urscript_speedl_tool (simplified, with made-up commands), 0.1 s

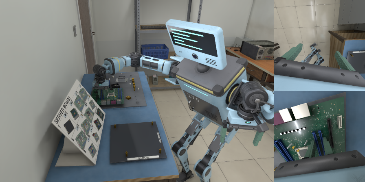R -265 712 1227, 0 100 0, -100 0 -10, 25. L 391 526 556, 1 100 0, -98 1 17, 110. Base. Camera 751, 0 48 88, 100 1 0

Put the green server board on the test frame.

right: speedl(in_tool([0.032, -0.064, -0.072, 0.00, 0.00, 0.00]), a=5)
right: rq_move(255)
left: speedl(in_tool([0.000, 0.000, 0.000, 0.00, 0.00, 0.00]), a=5)
left: rq_move(0)
set_base([0.000, 0.000, 0.00])
